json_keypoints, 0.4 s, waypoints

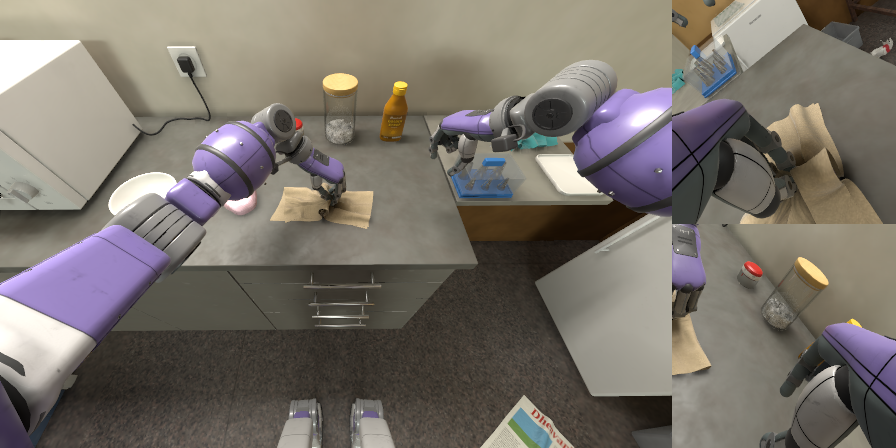R 503 -227 1064, 10 0 -100, 87 49 9, 23, tips 15 20 124, 15 74 125, 6 43 74, -10 40 66. L 518 19 932, 0 -1 -100, 5 100 -1, 0, tips 18 -49 120, 25 -58 126, 5 -53 124, -12 -51 121. Base. Head 0 54. Camera 94 0 1411, 58 0 -81, 0 -100 0
{"right": {"points": [491.1, -226.9, 1183.0, 484.4, -237.4, 1061.7, 521.7, -216.1, 1065.4], "thumb": [15.0, 20.4, 124.2], "index": [15.4, 73.7, 125.2], "middle": [6.2, 43.3, 74.0], "ring": [-9.8, 40.3, 65.8]}, "left": {"points": [517.4, 19.7, 1051.5, 518.2, 29.1, 931.5, 517.2, 9.1, 931.6], "thumb": [17.8, -48.7, 120.5], "index": [24.7, -57.9, 126.1], "middle": [4.7, -52.9, 123.6], "ring": [-12.2, -51.2, 121.3]}, "base": [0.0, 0.0, 0.000], "head": [-0.001, 0.950]}

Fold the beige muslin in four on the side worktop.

{"right": {"points": [491.0, -226.8, 1182.3, 484.2, -237.4, 1061.0, 521.4, -216.1, 1064.7], "thumb": [14.9, 20.5, 124.2], "index": [15.3, 73.7, 125.2], "middle": [6.2, 42.9, 74.0], "ring": [-9.8, 40.3, 65.9]}, "left": {"points": [517.6, 19.7, 1083.3, 518.0, 29.0, 963.3, 517.1, 9.0, 963.4], "thumb": [19.7, -71.7, 107.4], "index": [19.2, -36.6, 116.9], "middle": [5.0, -46.7, 120.9], "ring": [-12.2, -50.2, 121.3]}, "base": [-0.1, 0.1, 0.000], "head": [-0.001, 0.949]}
